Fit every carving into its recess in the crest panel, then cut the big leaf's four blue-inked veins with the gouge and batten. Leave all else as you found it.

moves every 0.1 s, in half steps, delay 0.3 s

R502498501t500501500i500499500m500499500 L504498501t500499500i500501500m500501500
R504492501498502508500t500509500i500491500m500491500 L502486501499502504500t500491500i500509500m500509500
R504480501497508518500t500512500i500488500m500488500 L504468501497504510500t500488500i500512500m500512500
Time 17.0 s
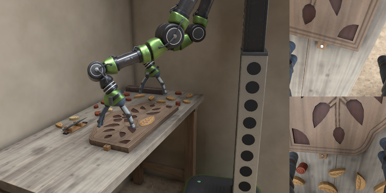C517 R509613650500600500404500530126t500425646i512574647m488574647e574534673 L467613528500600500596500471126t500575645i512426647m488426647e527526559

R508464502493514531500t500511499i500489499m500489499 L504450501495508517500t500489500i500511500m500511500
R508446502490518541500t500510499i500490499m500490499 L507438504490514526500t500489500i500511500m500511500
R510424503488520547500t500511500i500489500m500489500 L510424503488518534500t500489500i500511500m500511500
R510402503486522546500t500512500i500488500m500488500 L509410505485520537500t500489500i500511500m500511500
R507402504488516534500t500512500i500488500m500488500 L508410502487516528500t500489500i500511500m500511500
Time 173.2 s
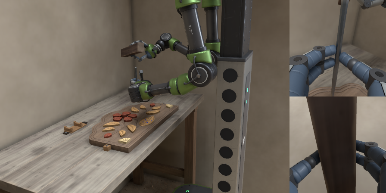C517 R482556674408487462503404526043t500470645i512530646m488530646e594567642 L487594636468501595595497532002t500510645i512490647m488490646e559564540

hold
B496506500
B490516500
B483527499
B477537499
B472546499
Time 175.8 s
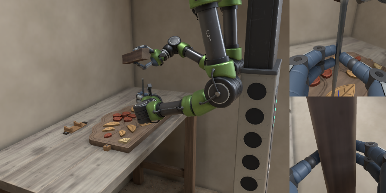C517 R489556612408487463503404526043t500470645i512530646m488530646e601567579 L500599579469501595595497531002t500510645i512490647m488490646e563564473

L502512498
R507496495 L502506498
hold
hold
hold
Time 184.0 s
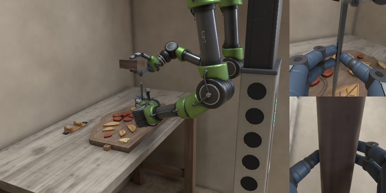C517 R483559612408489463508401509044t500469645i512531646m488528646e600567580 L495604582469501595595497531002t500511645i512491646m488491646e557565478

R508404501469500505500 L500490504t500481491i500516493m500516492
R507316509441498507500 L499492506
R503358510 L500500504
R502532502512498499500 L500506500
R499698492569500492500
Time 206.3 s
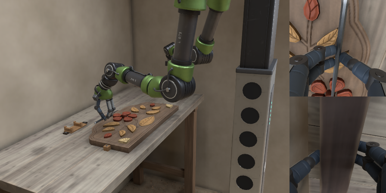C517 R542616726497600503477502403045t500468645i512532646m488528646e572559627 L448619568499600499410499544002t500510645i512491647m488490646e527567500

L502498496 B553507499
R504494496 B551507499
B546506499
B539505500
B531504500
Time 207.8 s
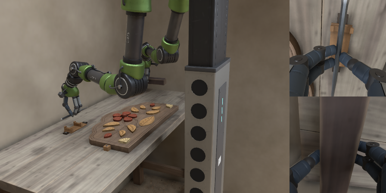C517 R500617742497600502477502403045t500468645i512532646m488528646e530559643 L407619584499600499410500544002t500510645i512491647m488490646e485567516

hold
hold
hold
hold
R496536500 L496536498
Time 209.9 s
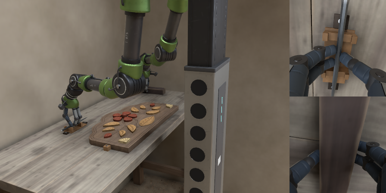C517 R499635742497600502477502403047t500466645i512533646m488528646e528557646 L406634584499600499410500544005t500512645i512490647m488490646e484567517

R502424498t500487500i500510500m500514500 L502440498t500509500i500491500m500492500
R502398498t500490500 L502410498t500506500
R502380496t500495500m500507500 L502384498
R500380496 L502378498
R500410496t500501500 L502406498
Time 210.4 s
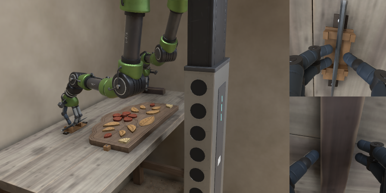C517 R499628742497600502477502403068t500456645i512542646m488540646e529558644 L405628584499600499410500544022t500520645i512481647m488481646e484567516

L500446498
hold
L500492498
hold
hold
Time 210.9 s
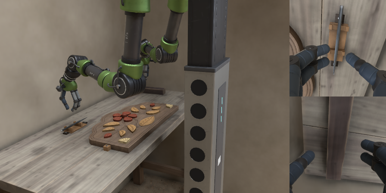C517 R499610742497600502477502403073t500454645i512545646m488545646e529558643 L406610584499600499410500544025t500522645i512479647m488479646e484567517

hold
hold
R500496496 L500500496
L498500496
hold
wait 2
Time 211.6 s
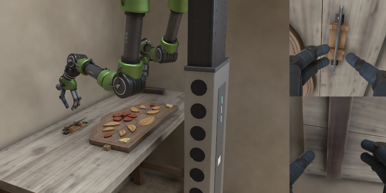C517 R499610742497600502477501403073t500454645i512545646m488545646e529558643 L406610584499600499410500544025t500522645i512479647m488479646e484567517

hold
hold
hold
hold
hold
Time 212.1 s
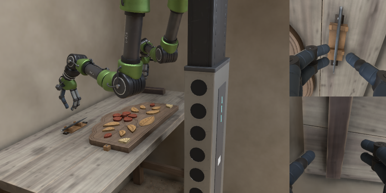C517 R499610742497600502477501403073t500454645i512545646m488545646e529558643 L405610583499600499410500544025t500522645i512479647m488479646e484567517

hold
hold
hold
hold
hold
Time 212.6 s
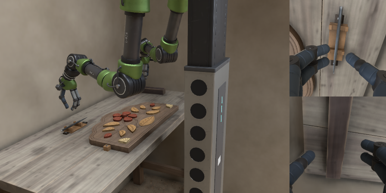C517 R499610742497600502477501403073t500454645i512545646m488545646e529558643 L405610583499600499410500544025t500522645i512479647m488479646e484567517

done
